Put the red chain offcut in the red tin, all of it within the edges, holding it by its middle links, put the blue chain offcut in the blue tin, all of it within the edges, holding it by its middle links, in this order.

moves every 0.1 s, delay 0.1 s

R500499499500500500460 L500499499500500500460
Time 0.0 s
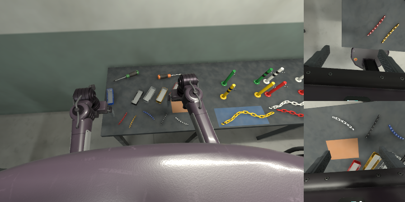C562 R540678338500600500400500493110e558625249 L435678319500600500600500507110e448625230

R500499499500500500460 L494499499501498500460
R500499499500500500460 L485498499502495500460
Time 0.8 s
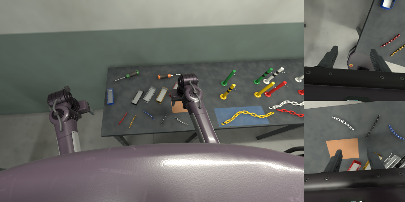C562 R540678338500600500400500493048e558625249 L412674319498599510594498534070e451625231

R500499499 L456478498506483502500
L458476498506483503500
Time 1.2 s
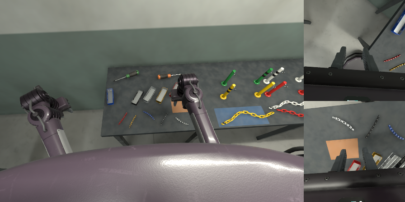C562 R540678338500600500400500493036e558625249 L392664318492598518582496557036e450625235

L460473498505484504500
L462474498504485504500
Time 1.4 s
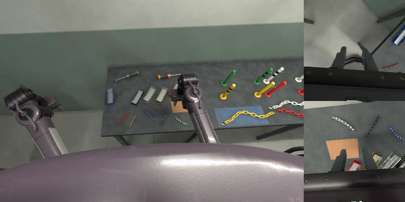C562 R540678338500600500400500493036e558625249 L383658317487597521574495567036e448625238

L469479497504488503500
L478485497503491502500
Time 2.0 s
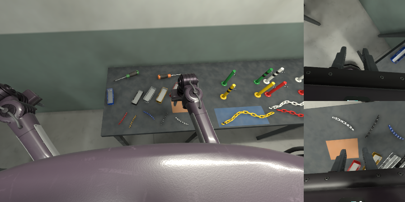C562 R540678338500600500400500493036e558625249 L370650317479595522562495578036e440625241

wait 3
R502499498 L502499498
hold
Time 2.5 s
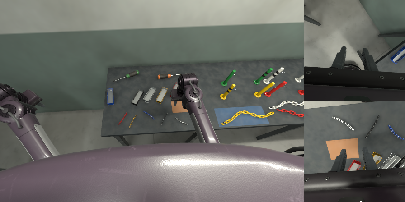C562 R540678338500600500400500493036e558625249 L370650317479595522562495578036e440625240

hold
hold
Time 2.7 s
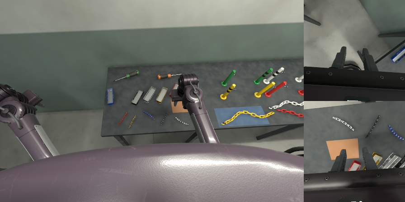C562 R540678338500600500400500493036e558625249 L370650317479595522562495578036e440625240

hold
R497499501501499500500
R491496505503496500500
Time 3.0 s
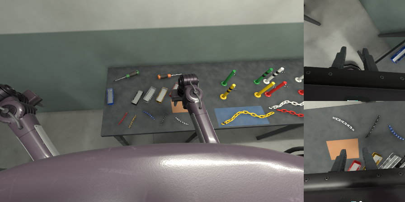C562 R540678338500600500400500493036e558625249 L370650317479595522562495578036e440625240

R483493510504493501500
R473490515506490501500
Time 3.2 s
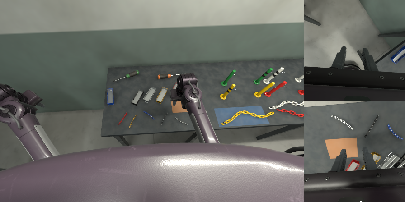C562 R538677339500600501400500490036e558625250 L370650317479595522562495578036e440625240

R462486519509486501500
R453482522511482501500
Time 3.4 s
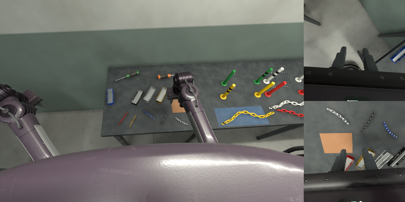C562 R532675342499600506401500483036e557625252 L370650317479595522562495578036e440625240

R444478522512479501500
R435473520514476502500
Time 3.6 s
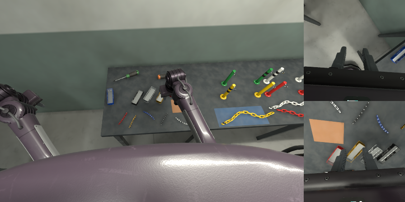C562 R522672347497599513405502470036e556624255 L370650317479595522562495578036e440625240

R427470516516473502500
R421468510517471501500e491492527
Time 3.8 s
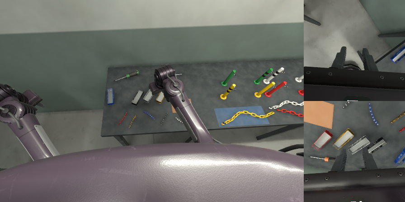C562 R508666352493597523412505453036e554623260 L370650316479595522562495578036e440625240

R416465502517468501500e491489530
R413465492518465501500e489487530
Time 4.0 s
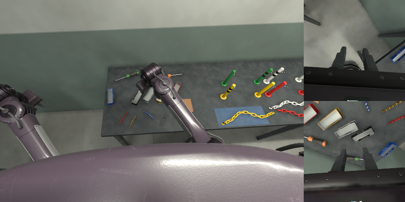C562 R490659355487594533424511436036e552622265 L370650316479595522562495578036e440625240

R410463483519463502500e488485531
R411460477520462503500e487481534
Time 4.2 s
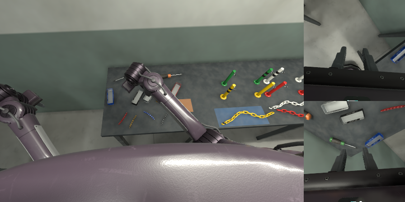C562 R471652353477589540443521421036e550619272 L371650316479595522562495578036e440625240

R416457473520463505500e487476537
R426459468518464505500e488471538
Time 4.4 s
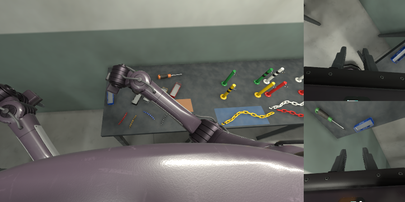C562 R451643349464582545467533412036e548615280 L371650316479595522562495578036e440625240

R438466463516465504500e489468537
R451477459513466501500e490465534
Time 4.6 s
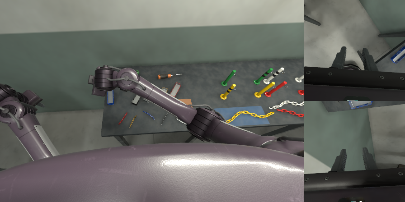C562 R435634342449574544490545412036e545609288 L371650316479595522562495578036e441625240

R466490457510468497500e490463532
R480502458508469493500e490461529
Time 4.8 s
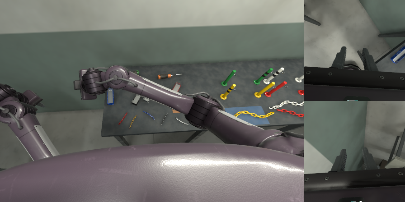C562 R423629333438569537511555417036e543601295 L371650316479595522562495578036e440625240

R495512464506472489500e491460525
R509518473504476486500e491459522
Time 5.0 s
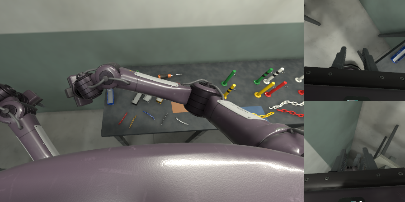C562 R418630324434570527533559426036e541593302 L371650316479595522562495578036e440625240

R522522482502479484500e492459519
R531524492501483482500e493461515
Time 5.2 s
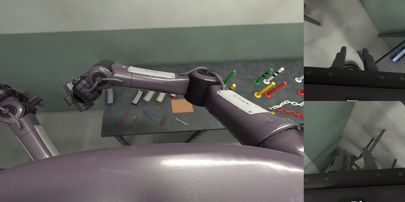C562 R419634318438576518552557436036e539584307 L371650316479595522562495578036e441625240

R537521500501487481500e492463511
R541517506501491481500e493465508
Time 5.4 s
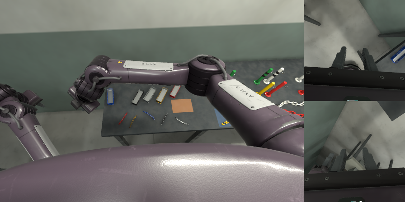C562 R426639316447584511567550445036e538575310 L371650316479595522562495578036e441625240

R543513512501495482500e494467506
R541509515500497483500e494473503
